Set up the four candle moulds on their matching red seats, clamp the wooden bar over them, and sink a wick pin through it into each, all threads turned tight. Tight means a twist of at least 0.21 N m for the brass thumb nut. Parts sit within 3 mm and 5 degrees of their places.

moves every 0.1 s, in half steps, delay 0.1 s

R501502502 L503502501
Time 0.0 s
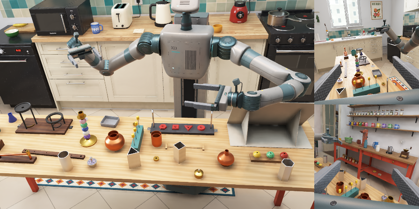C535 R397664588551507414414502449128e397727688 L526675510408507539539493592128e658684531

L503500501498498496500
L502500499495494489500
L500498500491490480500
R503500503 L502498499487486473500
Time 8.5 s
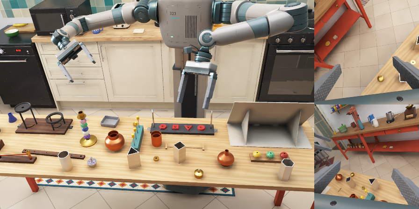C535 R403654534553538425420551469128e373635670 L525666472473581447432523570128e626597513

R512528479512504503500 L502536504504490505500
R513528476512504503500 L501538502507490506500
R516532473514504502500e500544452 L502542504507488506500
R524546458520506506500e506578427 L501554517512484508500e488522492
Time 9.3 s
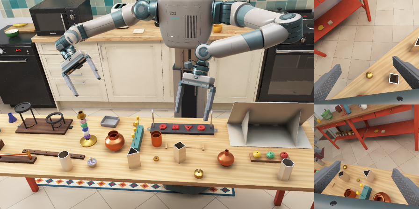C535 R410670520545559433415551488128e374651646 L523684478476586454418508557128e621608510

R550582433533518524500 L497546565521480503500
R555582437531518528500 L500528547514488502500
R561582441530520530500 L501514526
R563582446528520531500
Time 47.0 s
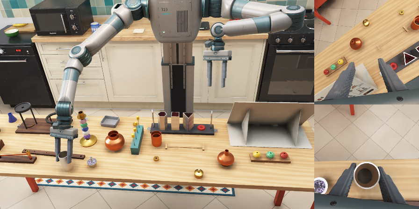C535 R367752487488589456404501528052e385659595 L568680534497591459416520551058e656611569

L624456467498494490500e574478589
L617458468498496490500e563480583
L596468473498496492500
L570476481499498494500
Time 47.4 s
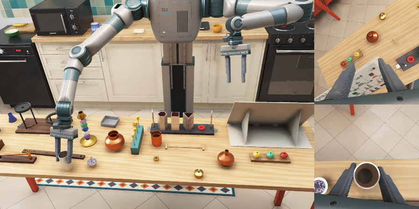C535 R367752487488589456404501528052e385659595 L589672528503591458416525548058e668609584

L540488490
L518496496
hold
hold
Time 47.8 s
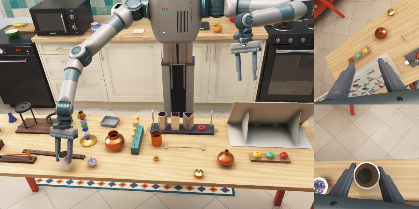C535 R367752487488589456404501528052e385659595 L596670526505591458416527548058e670609588

hold
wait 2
L497502503
hold
hold
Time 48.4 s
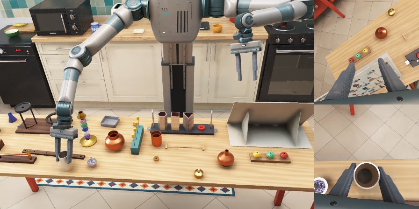C535 R367752487488589456404501528052e385659595 L596670526505591458416527548058e670609588

hold
R503480503
R508454503
R523420502500496500500
R546404505500492500500
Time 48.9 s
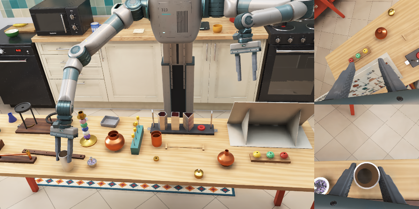C535 R368747487487589456404500528052e381656597 L596670526505591458416527548058e670609588

R578410506500486500500
R605428507500482500500
R622448507500482500500
R628458509499482498500 L500502500
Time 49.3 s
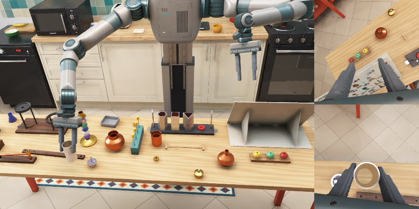C535 R381732488491589455402500520052e377649599 L596670526505591458416527548058e670609588

R631464512499482498500e501482488
R630464515501480497500
R632466518502480499500
R631470521502480499500
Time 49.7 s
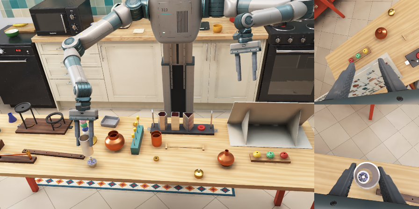C535 R404726490496589454400500509052e377647598 L596670526505591458416527548058e670609588

R632472523500482500500
R633472524499482498500
R632474527499482498500e523496469
R631476530500480500500e526494466
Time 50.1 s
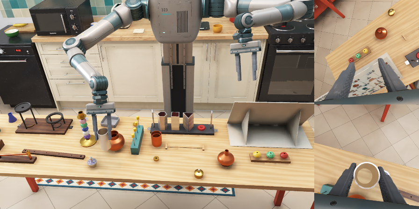C535 R427721493501589454400500498052e380648594 L596670526505591458416527548058e670609588

R630478532500480500500e531494462
R629480535502482499500
R630482537501482497500
R629484541502482499500
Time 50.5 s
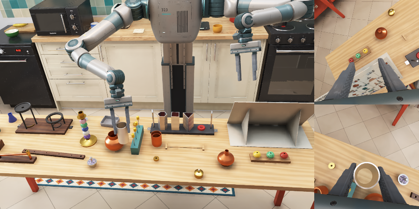C535 R450717499506589455401500487052e386648588 L596670526505591458416527548058e670609588

R628484544500482500500
R628486547500480500500e550504455
R627488549499480498500e552504456
R626490552499480498500e557504456
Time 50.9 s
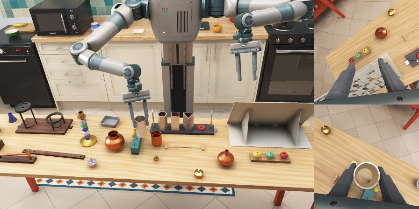C535 R470714505511589456403500477052e392650582 L596670526505591458416527548058e670609588

R625492555499482498500e561508456
R622496558500482500500e566510456
R620498559500482500500e568510457
R621498561502482499500
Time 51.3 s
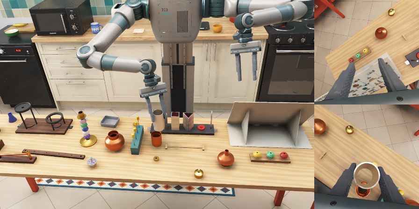C535 R492713514516589457406500466052e403652575 L596670526505591458416527548058e670609588

R618500564502482499500
R619502566502480499500
R616504570499480498500
R615504572499480498500e589514469
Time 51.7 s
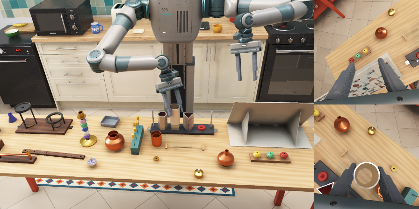C535 R514713525521589460410501455052e416656568 L596670526505591458416527548058e670609588

R614508575499482498500e593514472
R612510574500482500500e596514475
R610520575500482500500e595520482
R603532574500482500500e591528491
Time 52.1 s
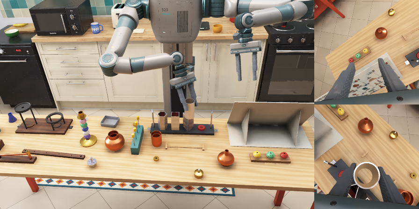C535 R534714537525589462416501446052e432659564 L596670526505591458416527548058e670609587

R583562561499482498500e570536503
R559590547501482497500
R533610529501482497500
R513614514499484498500
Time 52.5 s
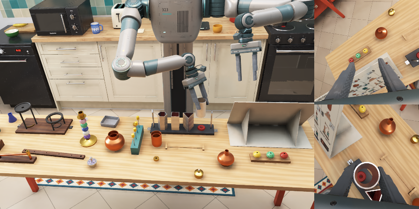C535 R551726549530589465423501436052e446669566 L596670526505591458416527548058e670609587

R501596506500488500500
R496572502
R496542502500498500500
hold
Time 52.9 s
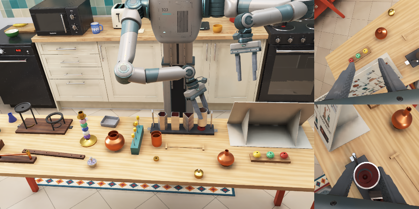C535 R552741550532589468428501431052e446676570 L596670526505591458416527548058e670609587

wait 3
R499500503
hold
R496500502
hold
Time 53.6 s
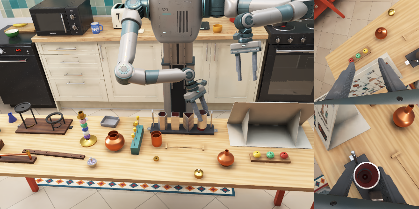C535 R552743550532589468428501431052e446676570 L596670526505591458416527548058e670609587

hold
R496500502
hold
hold
R497510503
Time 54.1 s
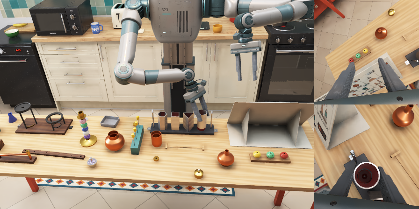C535 R551743549532589468428501431052e445676570 L596670526505591458416527548058e670609587

R497518503e501498497
R495524504
R497522503
R499518503
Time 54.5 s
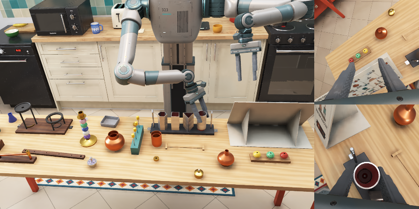C535 R551746550532589468428501431052e445677570 L596670526505591458416527548058e670609587

R498516501
hold
hold
hold
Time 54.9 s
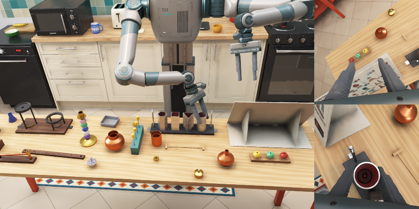C535 R551748550532589467428501431052e445678571 L596670526505591458416527548058e670609587

R499506503500500500510
hold
R499504503
hold
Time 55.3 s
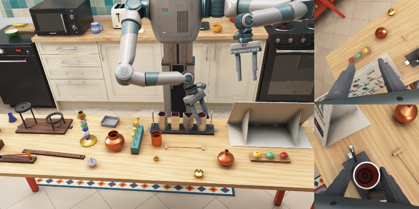C535 R551748550532589467428501431062e445678571 L596670526505591458416527548058e670609587

hold
hold
R498490501
R498468501
R498440501
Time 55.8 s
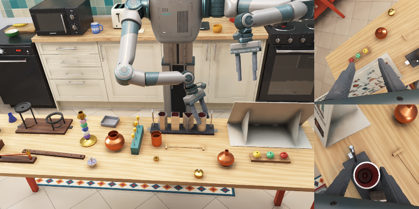C535 R551746550532589467428501431062e445678571 L596670526505591458416527548058e670609587

R498412501e498446468
R488396503500498500500e489434463
R470396507500494500500e471428465
R441416512500490500488
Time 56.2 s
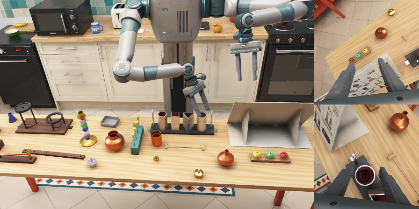C535 R550730550533589468429501430062e443669566 L596670526505591458416527548058e670609587

R411448517500488500500
R388474521500488500500
R378486522500486500500e374460528
R376490522500486500500e371454536
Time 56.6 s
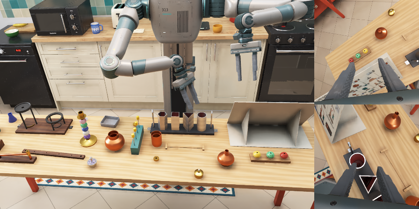C535 R532722553535589470434501425050e424662568 L596670526505591458416527548058e670609587

R376490522501486502500e370450543
R380492522501486502500e373450550
R384492521500486500500e379450558
R398494519500488500500e397452554
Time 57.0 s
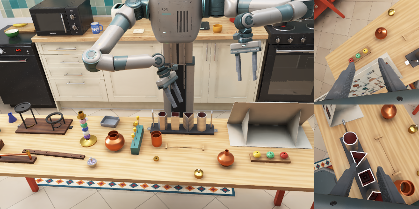C535 R511720556537589473441500419050e402655577 L596670526505591458416527548058e670609588

R421494515500492500500
R450496510
R475500507
hold
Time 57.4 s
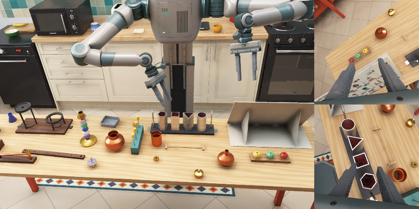C535 R500719558539589474444500417050e391651584 L596670526505591458416527548058e670609588

hold
hold
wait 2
B500499500
B500493500
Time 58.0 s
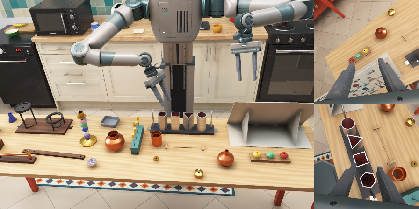C535 R500719558538589474444500417050e391651584 L596670526505591458416527548058e670609588

B500481500
B500467501
B500455501
B500447500
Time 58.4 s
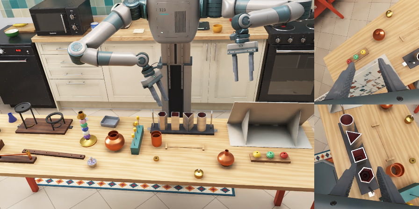C535 R491719559538589474444500417050e377650586 L587671527505591458416526548058e657609589

B500441500
R501500502500498500500 B500439500
B499440501
B499445501
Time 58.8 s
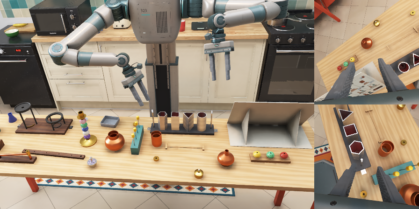C535 R464719562538589475444500417050e352650588 L559670530505591458416527548058e631609593

R503502503 B500452500
B500462500
B500474500
L507504501500500500500 B500488500
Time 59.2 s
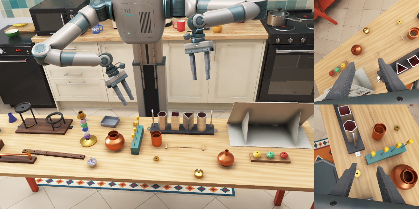C535 R444719565539589475445501417050e334650590 L539670533506591458416527548058e614609595

hold
hold
hold
hold
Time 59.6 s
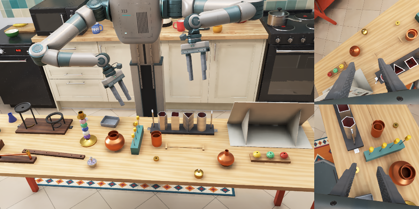C535 R444719565538589475445500417050e334650590 L540670533506591458416527547058e613609595

hold
hold
hold
hold
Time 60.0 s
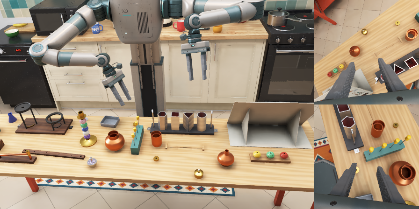C535 R443719565538589475445500417050e334650590 L539670533506591458416527548058e613609595

hold
R499506503 L499506503
R499520503e499510498 L497518503e498514496
R497538503e499528498 L497536503e498530496
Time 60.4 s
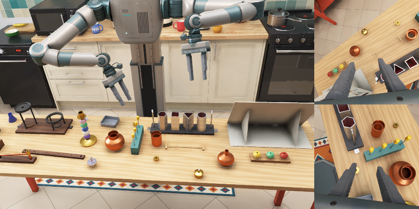C535 R444720565538589475445500417050e334651590 L539671533506591458416527548058e613610595

R499554503e499544498 L499554503e498546496
R498560501e500548500 L498560501e498550496
R498554501e499544498 L498554501e498546496
R499554503e499544498 L499552503e498546496
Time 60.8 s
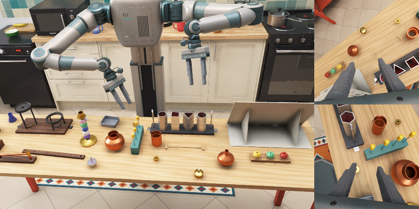C535 R443729565538589475445500417050e334660591 L539679533506591458416527548058e613618594

R499548503e498540496 L499548503e499544498
R499548503e498540496 L499548503e499544498
R499548503e498542496 L499548503e498544496
R499550503e498544496 L499550503e498546496
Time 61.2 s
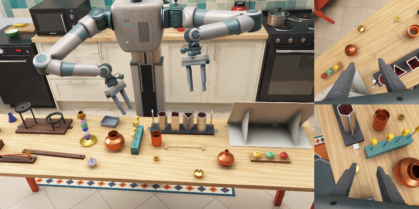C535 R443736565538589475445500417050e334667591 L539687533506591458416527548058e613625595

R498546501e499540494 L499544503e497546497
R498532501e499526494 L497530503e497534495
Le499514498
hold
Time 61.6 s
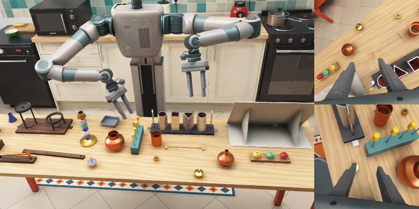C535 R443744565538589475445500417050e334675590 L539695533506591458416527548058e613634595

R499502503
L499502503
hold
hold
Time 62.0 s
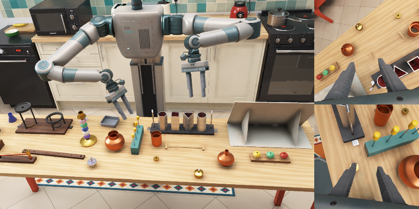C535 R443744565538589475445500417050e334675590 L539695533506591458416527548058e613634595

R475502507500498500500 L498480496
R447504514500496500500 L498456490
R410504520500492500500 L493430470
R387506524500490500500e406448588 L490416450498500501500
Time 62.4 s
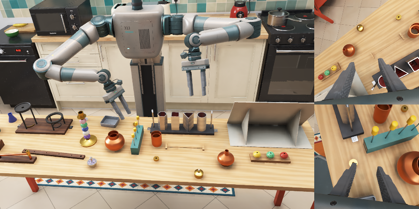C535 R438744566539589476446500416050e331674593 L539690532506591458416527548058e613632594

R370506519500490500500e404438602 L489412433
R365506512500488500500e409432608 L489416428499502503500
R364508506500488500500e421436610 L492432440
R364506497500488500500e433438604 L495450456
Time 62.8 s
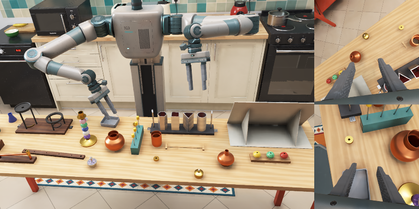C535 R413745569540589479453500412050e311663615 L537674519504591458416526548058e608625589

R364506488500490500500e448444592 L498472477
R366506478500488500500
R369506466498488501500
R372508456498488501500
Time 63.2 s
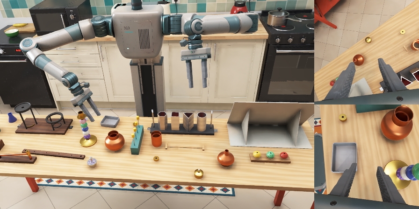C535 R389746565542589481459500409050e303655630 L537670516504591458416526548058e606624587

R375508445500488500500
R382506436501488502500
R390506425501488502500
R397506416498488501500
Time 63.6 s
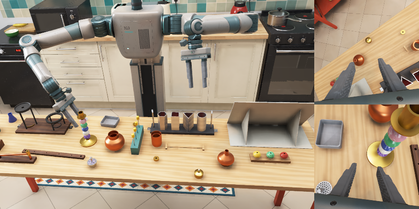C535 R368747554543589485465501406050e302654633 L537670516504591458416526548058e606624587

R404506408498488501500e520506444
R412506400498488501500e528508432
R420506394499488503500e538512412
R426508389499488503500e548518405
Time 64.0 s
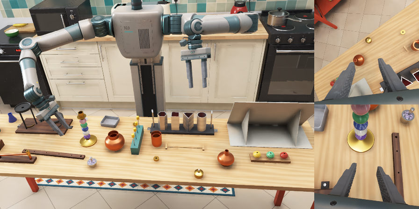C535 R353748539545589487472501404050e305655626 L537670516504591458416526548058e606624587

R434510387499488503500
R442516395499490503500
R462528423499492503500
R480538456499494503500
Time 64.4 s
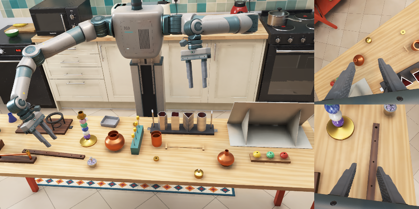C535 R342750520546589491478501402050e314660608 L537670515504591458416526548058e606624587

R492534484
hold
hold
hold
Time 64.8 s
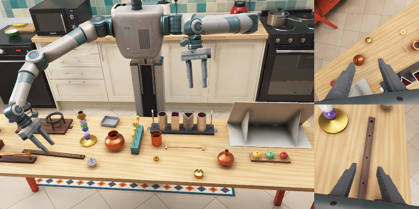C535 R340754516545589491480500402050e320665601 L537670516504591458416526548058e606624587

hold
hold
hold
R508518503
R514534502
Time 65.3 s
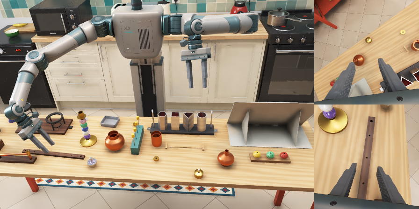C535 R340755516545589491480500402050e320665601 L537670516504591458416526548058e606624587

R514548502
R507546501
R503540501
R501530502
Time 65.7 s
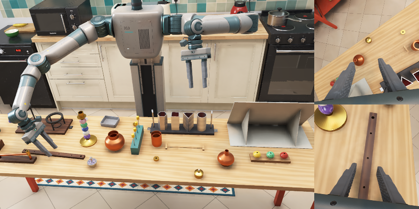C535 R342762516545589491480500402050e323669600 L537670516504591458416526548058e606624587

R501520502
hold
hold
hold
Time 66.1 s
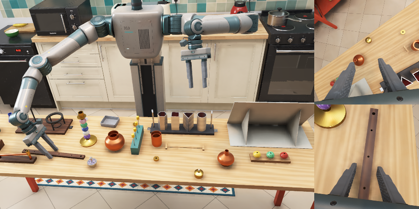C535 R342765516545589491480500402050e324671599 L537670516504591458416526548058e606624587

R501500502498500501460
R501500502498500501460
R501500502500500500460
R500500500500500500490
R500500500500500500490
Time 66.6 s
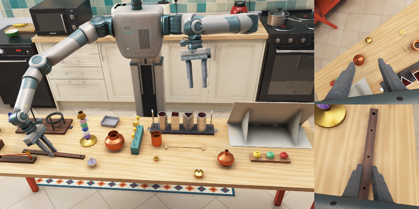C535 R342765516545589491480500402023e324671599 L537670516504591458416526548058e606624587

R501500502500500500490
hold
hold
hold
R501476502
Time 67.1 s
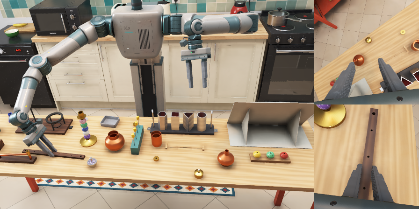C535 R342765516545589491480500402023e324671599 L537670516504591458416526548058e606624587

R500448500
R498412501
R502388504500498500500e470428512
R500372504
